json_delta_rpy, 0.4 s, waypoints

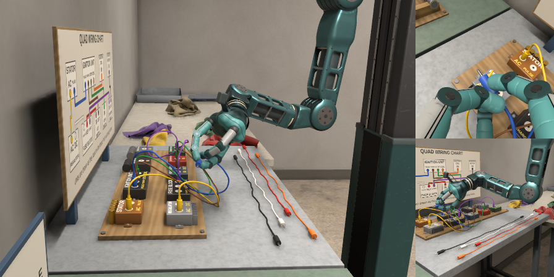R 473 249 1037, 59 55 -59, 48 -83 -28, 11, tips 0 15 130, 11 6 151, -12 7 152. Base. Camera 551 1150 1310, -10 -97 -24, -100 9 3

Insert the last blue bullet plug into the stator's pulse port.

{"arm": {"position": {"x": 30.3, "y": 2.2, "z": 5.0}, "rotation": {"roll": -20.4, "pitch": -15.2, "yaw": 9.0}, "grip": 0.00, "thumb": {"thumb_x": 0.0, "thumb_y": -0.4, "thumb_z": 0.4}, "index": {"index_x": -15.0, "index_y": -8.0, "index_z": -9.6}, "middle": {"middle_x": 15.9, "middle_y": -8.0, "middle_z": -8.9}}}
